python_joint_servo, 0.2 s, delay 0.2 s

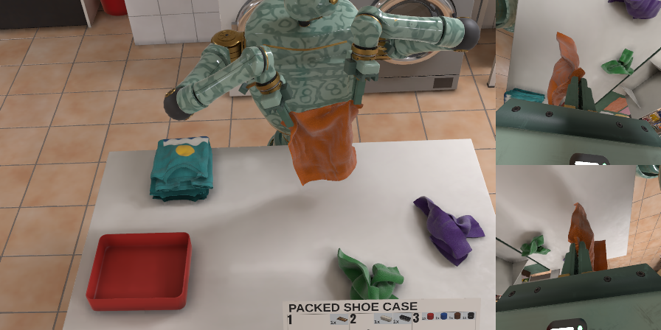R joints 104 27 -54 111 -126 126 139, 458 -52 276, 12 37 -92, -99 16 -6, 3. L joints 141 40 -83 112 154 -117 44, 443 132 336, 27 -13 -96, 92 33 21, 4. Torso joints 208. Base. Camera 1803 -31 1455, -70 -8 -71, -4 100 -8
right.servo_j([1.822, 0.479, -0.938, 1.935, -2.199, 2.205, 2.430])
right.gripper.move(0.003)
left.servo_j([2.459, 0.706, -1.456, 1.962, 2.683, -2.037, 0.766])
left.gripper.move(0.004)
torso.move(0.208)
base.move(0.000, 0.000, 0.000)

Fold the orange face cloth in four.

right.servo_j([2.010, 0.535, -1.062, 2.057, -2.156, 2.387, 2.340])
right.gripper.move(0.000)
left.servo_j([2.443, 0.607, -1.468, 2.043, 2.748, -2.039, 0.730])
left.gripper.move(0.000)
